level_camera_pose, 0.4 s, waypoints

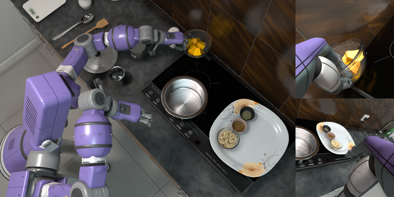R -142 1122 388, 0 100 0, 100 0 -6, 96, tips 15 -12 123, 21 106 124, 4 106 125, -13 107 122. L 61 1408 842, 37 93 5, -92 37 -11, 0, tips 15 -39 124, 21 -53 125, 4 -52 125, -13 -55 121. Camera 1534, -7 92 38, 100 8 0
R465780347500600500600500494096t500500500i500500500m500500500r500500500 L515852460537593505408537489000t500500500i500500500m500500500r500500500

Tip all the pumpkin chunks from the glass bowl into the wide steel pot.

L515848460547588506413548489000t504469484i498521490m501509495r501505498
